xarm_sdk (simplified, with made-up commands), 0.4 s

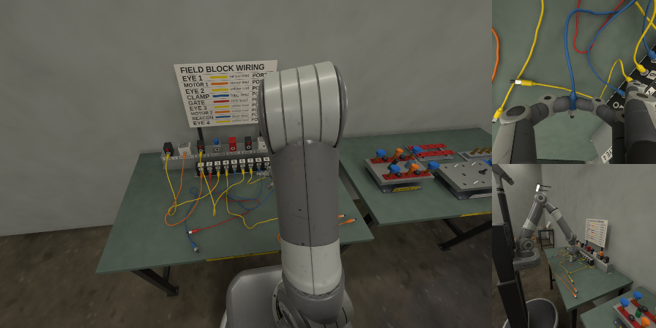R 510 -67 106, 24 6 -97, 85 47 24, 6, tips 0 -17 156, 30 103 174, 0 12 159, -30 97 176. Base. Head -8 47. Camera 19 146 815, 67 -9 -73, -14 -99 0
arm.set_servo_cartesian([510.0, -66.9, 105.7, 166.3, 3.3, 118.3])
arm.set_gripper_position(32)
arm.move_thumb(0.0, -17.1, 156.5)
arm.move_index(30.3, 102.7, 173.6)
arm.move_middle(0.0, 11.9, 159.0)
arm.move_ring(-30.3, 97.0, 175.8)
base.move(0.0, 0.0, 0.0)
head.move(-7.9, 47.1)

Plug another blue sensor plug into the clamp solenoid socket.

arm.set_servo_cartesian([534.3, 16.5, 158.2, 159.6, 2.9, 135.6])
arm.set_gripper_position(0)
arm.move_thumb(0.0, -4.8, 149.4)
arm.move_index(30.3, 107.9, 170.0)
arm.move_middle(0.0, -10.0, 144.9)
arm.move_ring(-30.3, 96.6, 176.0)
